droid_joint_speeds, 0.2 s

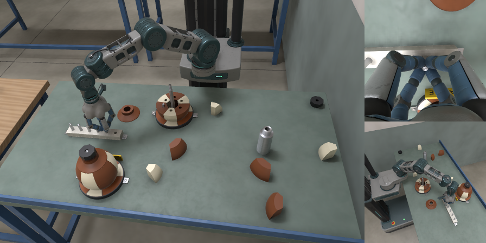R joints -9 60 50 60 0 69 -93, 548 -362 913, 0 0 -100, 73 68 0, 7, tips 0 -13 157, 13 0 157, 0 13 157, -13 0 157. Torso joints 592. Base. Camera 1253 166 1785, -65 -17 -74, -16 98 -9

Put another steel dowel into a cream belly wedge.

[0.02, -0.02, -0.15, 0.00, 0.00, 0.15, 0.01, 1.00, 0.000, 0.000, 0.000, 0.000, 0.000, 0.000, 0.000, 0.000, 0.000, 0.000, 0.000, 0.000, 0.000, 0.000, 0.000, 0.00]
